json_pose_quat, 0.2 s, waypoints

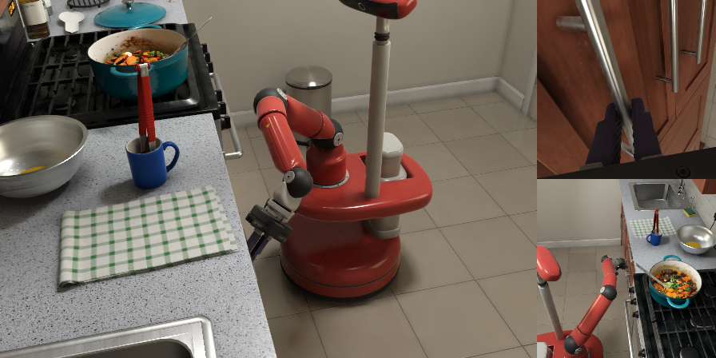R 439 596 658, 67 31 -68, -71 0 -70, 12. Camera 564 1701 1645, -14 -81 -56, -98 20 -5
{"arm": {"position": [0.439, 0.596, 0.658], "rotation": [0.367, -0.689, 0.603, -0.164], "gripper": 0.012}}

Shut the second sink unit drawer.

{"arm": {"position": [0.463, 0.596, 0.656], "rotation": [0.367, -0.689, 0.602, -0.166], "gripper": 0.000}}
